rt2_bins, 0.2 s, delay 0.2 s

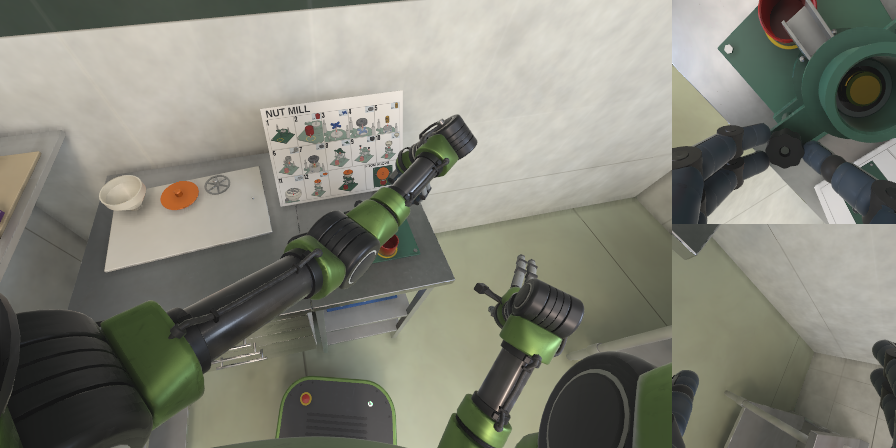R 388 -392 107, 69 -38 -62, 55 -30 78, 126, tips 0 -75 146, 12 74 147, -12 74 147. L 631 -161 133, -3 -7 -100, 50 87 -7, 23, tips 0 22 145, 12 -18 146, -12 -18 145. Base. Camera 104 2 778, 54 4 -84, 7 -100 0

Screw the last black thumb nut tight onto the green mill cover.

0 128 128 128 128 128 128 0 128 128 128 128 128 128 128 128 128 128 128 128 128 129 40 248 128 129 129 128 129 128 128 128 128 128 128 128
